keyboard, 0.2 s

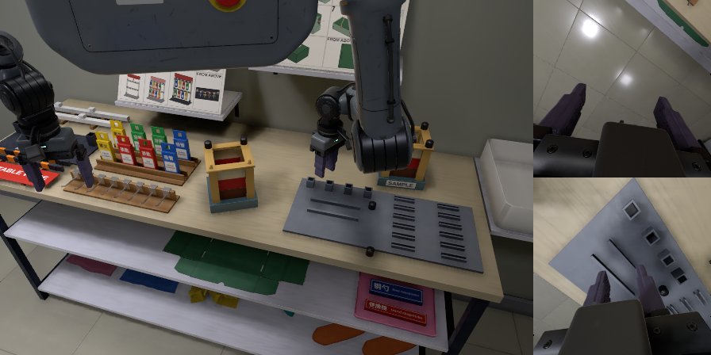R 162 644 873, -1 100 0, 73 0 68, 37. L -446 505 645, 0 100 0, 99 0 12, 94. Base. Camera 1555, -1 61 79, 100 1 0

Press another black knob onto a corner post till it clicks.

R> d45 f14 s10
